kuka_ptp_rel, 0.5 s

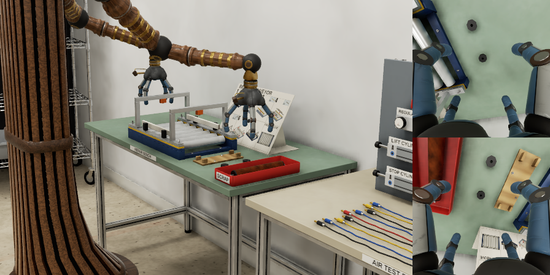R joints -29 53 90 85 -52 -89 -120, 668 -419 958, 0 4 -100, 47 88 3, 167, tips 0 -95 179, 92 0 179, 0 92 179, -93 0 179. L joints 60 70 -109 87 72 -70 -29, 668 387 960, -1 -4 -100, -46 89 -3, 169, tips 0 95 179, 93 0 179, 0 -93 179, -93 0 179. Torso joints 581. Base. Camera -933 -2466 1568, 54 80 -24, 83 -56 0

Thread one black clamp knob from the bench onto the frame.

R: PTP_REL {A1 2.91, A2 -1.09, A3 2.47, A4 -6.46, A5 1.55, A6 4.13, A7 8.48}
R: GRIP(133.1)
R: SET_thumb({thumb_x 0.0, thumb_y 12.7, thumb_z 0.1})
R: SET_index({index_x -17.5, index_y 0.0, index_z -0.1})
R: SET_middle({middle_x 0.0, middle_y -17.5, middle_z -0.1})
R: SET_ring({ring_x 17.2, ring_y 0.0, ring_z -0.1})
L: PTP_REL {A1 -0.58, A2 -4.54, A3 -0.34, A4 -6.34, A5 -0.46, A6 3.43, A7 3.64}
L: GRIP(134.0)
L: SET_thumb({thumb_x 0.0, thumb_y -13.2, thumb_z 0.2})
L: SET_index({index_x -17.5, index_y 0.0, index_z -0.1})
L: SET_middle({middle_x 0.0, middle_y 17.1, middle_z -0.1})
L: SET_ring({ring_x 17.5, ring_y 0.0, ring_z -0.1})
